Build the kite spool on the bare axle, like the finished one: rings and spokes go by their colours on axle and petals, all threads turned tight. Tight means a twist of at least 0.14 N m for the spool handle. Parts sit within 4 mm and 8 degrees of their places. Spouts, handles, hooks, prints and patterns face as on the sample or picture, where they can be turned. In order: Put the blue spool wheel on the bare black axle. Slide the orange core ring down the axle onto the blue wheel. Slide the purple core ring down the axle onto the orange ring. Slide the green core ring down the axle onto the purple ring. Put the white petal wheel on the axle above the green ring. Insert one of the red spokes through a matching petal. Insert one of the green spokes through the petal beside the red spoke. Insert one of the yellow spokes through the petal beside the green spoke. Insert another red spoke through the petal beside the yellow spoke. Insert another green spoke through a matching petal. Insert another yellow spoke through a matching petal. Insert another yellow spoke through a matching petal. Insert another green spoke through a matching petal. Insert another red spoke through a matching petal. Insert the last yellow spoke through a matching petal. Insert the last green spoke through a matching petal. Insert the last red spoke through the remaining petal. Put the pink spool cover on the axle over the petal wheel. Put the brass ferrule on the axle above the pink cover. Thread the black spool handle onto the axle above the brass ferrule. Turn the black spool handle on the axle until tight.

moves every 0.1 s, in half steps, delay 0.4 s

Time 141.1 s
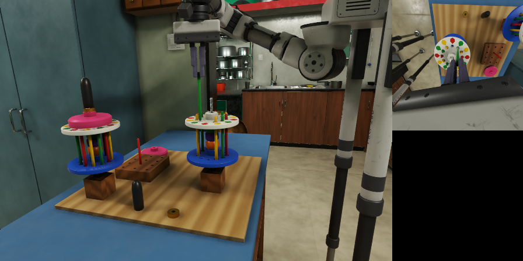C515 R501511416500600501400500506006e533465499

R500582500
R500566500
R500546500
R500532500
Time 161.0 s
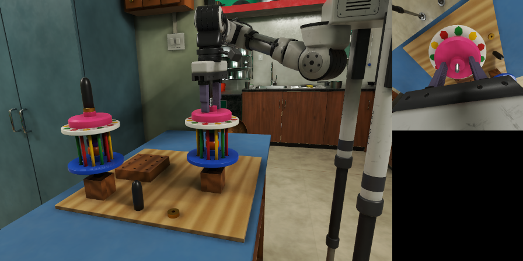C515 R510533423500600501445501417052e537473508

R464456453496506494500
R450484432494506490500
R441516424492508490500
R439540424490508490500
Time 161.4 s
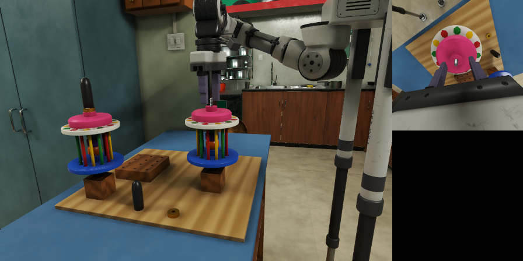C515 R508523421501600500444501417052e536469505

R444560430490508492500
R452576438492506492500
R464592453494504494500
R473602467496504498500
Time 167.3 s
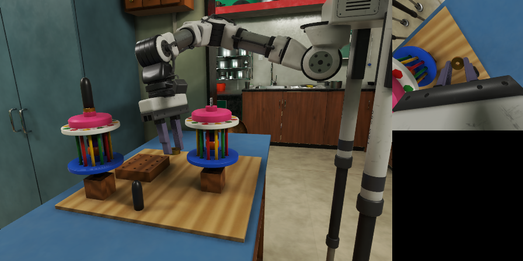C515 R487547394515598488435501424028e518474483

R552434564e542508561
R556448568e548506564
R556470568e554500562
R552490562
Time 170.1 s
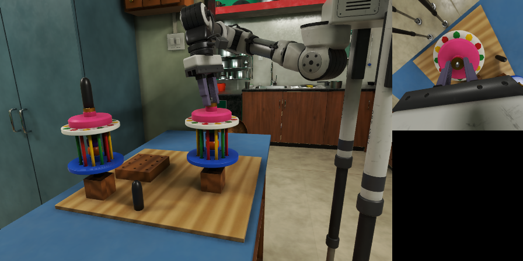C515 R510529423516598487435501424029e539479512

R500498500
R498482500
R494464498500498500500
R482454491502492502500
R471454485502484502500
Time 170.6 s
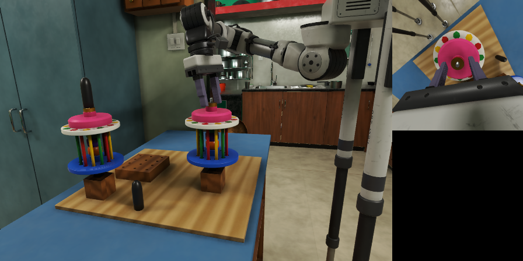C515 R510529423516598487435501424050e539479512

R455470476504476504500
R441492470504470506500
R435514468504466506500
R433532468504464508500
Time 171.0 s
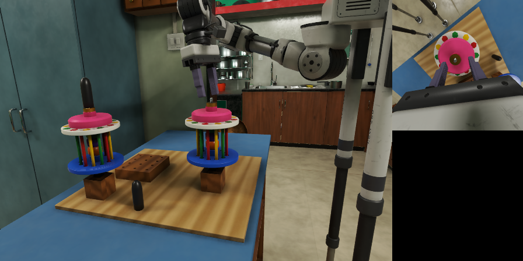C515 R505519420516598490441501419050e536475508

R433546468504464508500
R433558468502466508500
R433570468502468508500e463532457
R435576470502468510500e467530457
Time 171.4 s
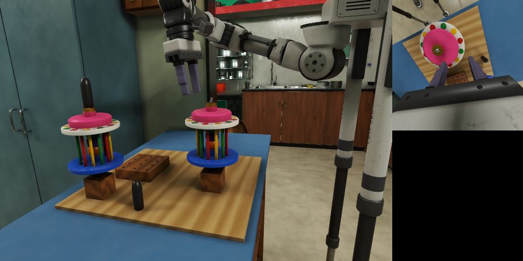C515 R493522414513599496461501408050e525477497

R439580470500468510500
R441582470500468508500
R439584470500468508500
R441584470500470508500
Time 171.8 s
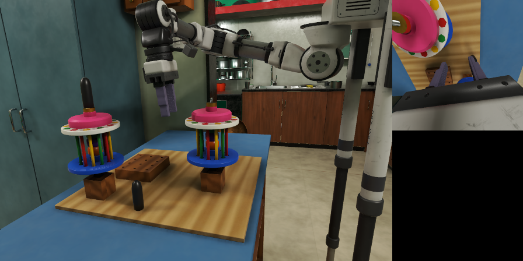C515 R477538407508600501488502401050e517483487

R447584474500474508500
R455582478498478508500
R473568485498486506500
R486548494
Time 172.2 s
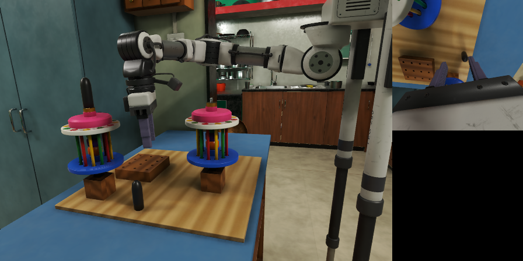C515 R465556400503600502511502401050e511493477

R496522498500498502500
hold
R500500500
hold
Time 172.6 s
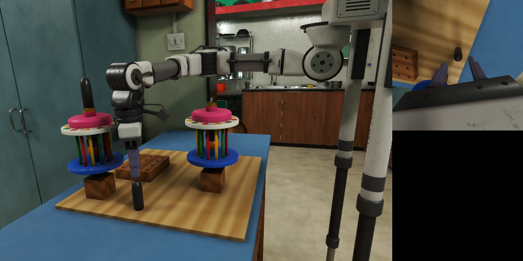C515 R460568398500600502520502402050e509500472

R500504500
R500514500
R500530500
R500548502
R500558502
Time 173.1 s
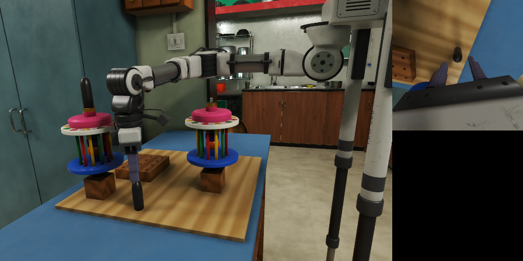C515 R460569398500600502520502402050e509501472

R500550500
R500532500500500500460
R500516500500500500460
R500506500500500500460
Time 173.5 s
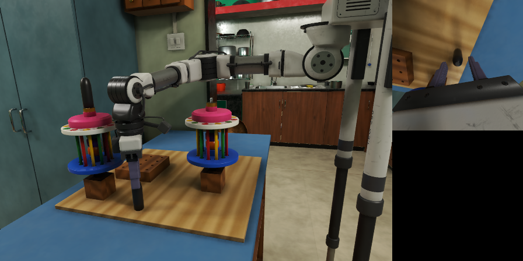C515 R460579398500600502520502402050e508505472

R500502500
R500500500500500500460
R500500500500500500469
hold
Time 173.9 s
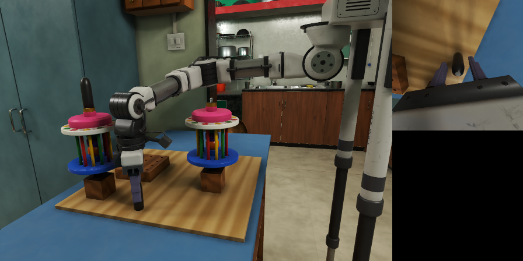C515 R460583398500600502520502402050e508508471

hold
hold
hold
R502480502
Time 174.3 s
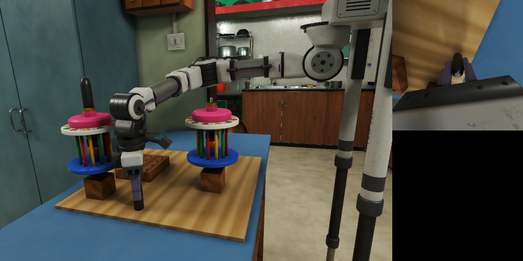C515 R460583398500600502520502402026e508508471

R506458504500498500500
R518432509500494500500
R529412515500492500500
R541404519500490498500
R545404522500486498500
R545404524500486500500
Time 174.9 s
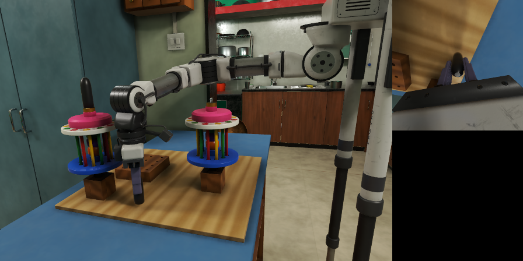C515 R461575399500600502522502402026e509503474

R545402524500486500500
R547402522500486498500
R547404522500486498500
R545406524500486498500
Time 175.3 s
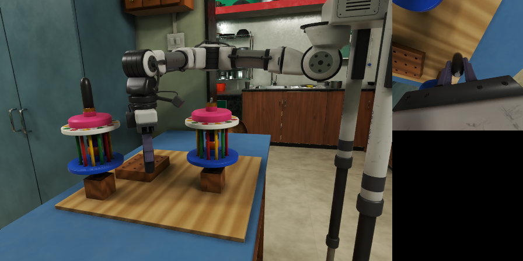C515 R470554403499600501530502405026e513492483

R547406524500486500500
R555410526500484500500
R563416530502482498500
R571428534502478498500
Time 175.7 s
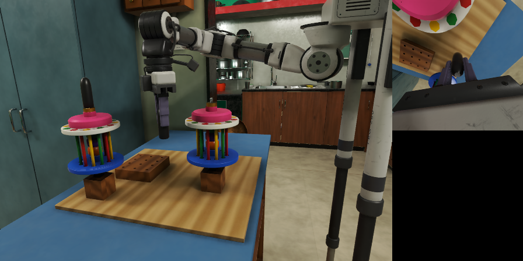C515 R480533408500600501540501408026e519481489

R577440537500476498500
R577462539500476498500
R573484537500478498500
R553506526500484498500
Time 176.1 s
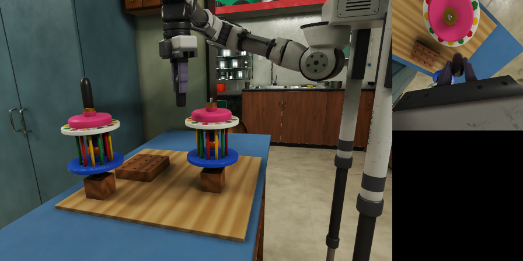C515 R493515415499600502552502415026e526474496

R529520515500492500500
R512518504500496500500
hold
R500500500
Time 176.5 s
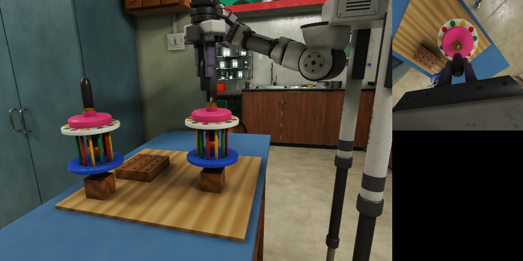C515 R508510422499600501565501424026e533474505

hold
R500502500
R500510500
R500518500
R500520500
R500520500
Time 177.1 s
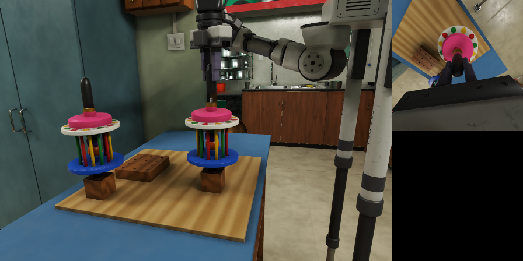C515 R510512423499600501566501425026e534476506

hold
hold
hold
R500502500500508500500
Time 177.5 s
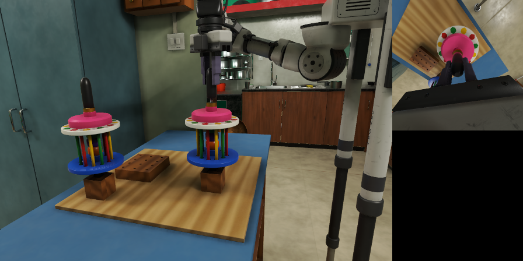C515 R510516423499600501566501425026e534478507

R500502500500546500500
R500504500500588500500
R500504500500608500500
R498504500500610500500
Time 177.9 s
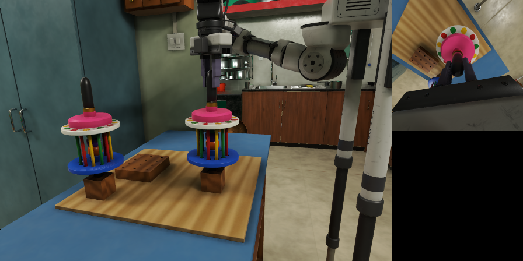C515 R510517423499600501564501423026e534478507

R498504500500610500500e512478500
R500504500500612500500e500502502
R500504500500612502500e502498500
R500504500500612502500e500502500
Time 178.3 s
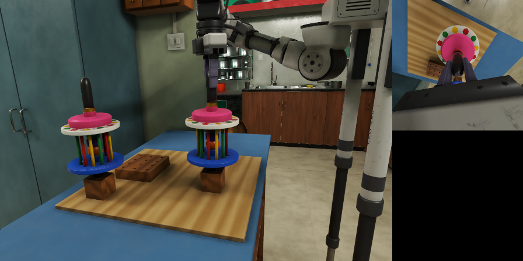C515 R510517423500600501508501400026e539468507

R500504500500612502500e502498500
R498504500500610500500e502498500
R498504500500610500500e498502498
R500504500502612502500e500496498
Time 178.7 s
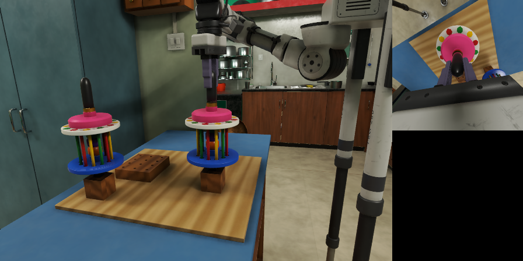C515 R510517423500600501433501426026e539468507

R500504500502612502500e498500498
R500504500502612500500e500498498
R498504500502612500500e500498500
R498504500502612500500e498500500
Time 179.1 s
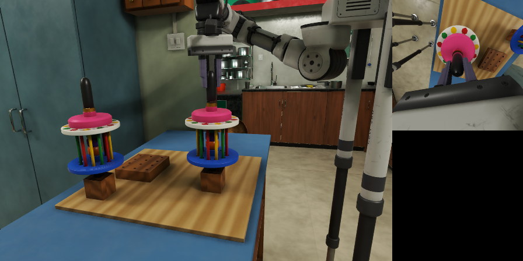C515 R510517423500600501400500509026e539467507

R500504500502612500500e502494498
R500504500502612500500e500500500
R500504500502610500500e494510502
R500504500502610500500e496502500
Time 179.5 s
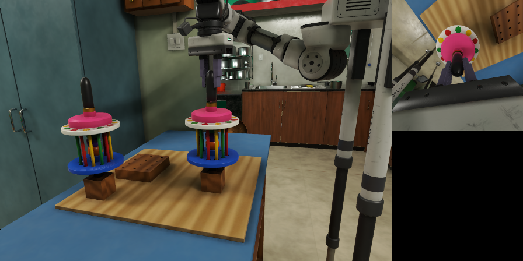C515 R510517423500600501431499573026e539468507

R500504500500612500500e498502500
R500504500500612500500e502498500
R500504500500612500500e500500500
R500504500500612500500e504492498
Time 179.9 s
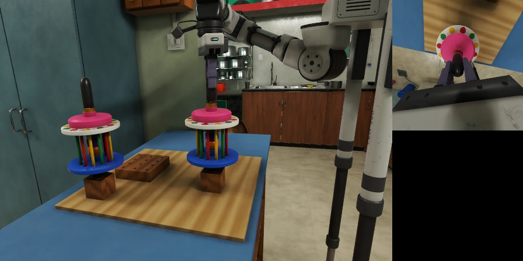C515 R510517422500600501506499600026e539468507

R500504500500612500500e502494498
R500504500500604500500
R500504500500566500500e510482498
hold
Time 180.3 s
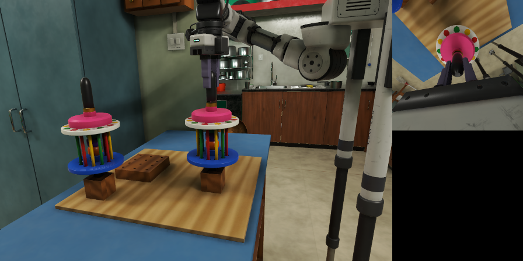C515 R510517422499600501578500563026e540467507

hold
hold
R500504500500500498512
hold
